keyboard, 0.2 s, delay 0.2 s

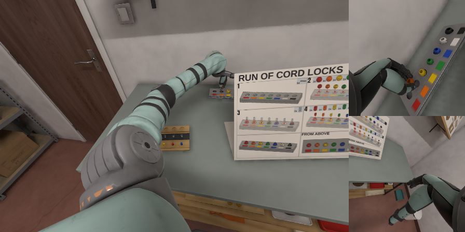R 405 237 -83, 0 100 0, 88 0 47, 81, tips 13 -10 103, 18 89 104, 3 90 105. L 192 462 683, 0 100 -1, -49 -1 -87, 12, tips 13 -26 104, 20 -50 105, 6 -52 105. Base. Head 62 39. Camera 515, -9 68 73, 99 13 0

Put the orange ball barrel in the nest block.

L> f2 x2
